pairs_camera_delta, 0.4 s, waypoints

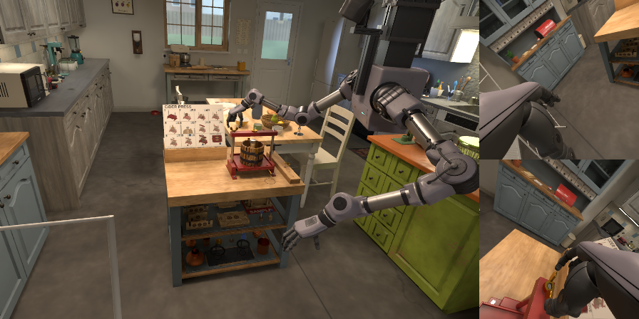R -34 -210 1779, -9 90 43, -99 -5 -10, 34, tips 15 12 125, 23 80 125, 5 43 73, -11 40 65, -27 37 59. L 220 305 1024, -7 90 43, 99 10 -4, 96, tips 15 12 123, 26 -105 124, 5 -106 125, -16 -106 122, -40 -102 103. Base. Camera 1653, 7 -90 -43

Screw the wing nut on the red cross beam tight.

R: position x=+23 y=-4 z=-5 rotation rx=+0.4 ry=-9.6 rz=-4.5 grip=+6 thumb thumb_x=+0 thumb_y=-4 thumb_z=+0 index index_x=+0 index_y=+4 index_z=+0 middle middle_x=+0 middle_y=+0 middle_z=+1 ring ring_x=+0 ring_y=+0 ring_z=+1 little little_x=+0 little_y=+0 little_z=+1 | L: position x=+0 y=+0 z=+0
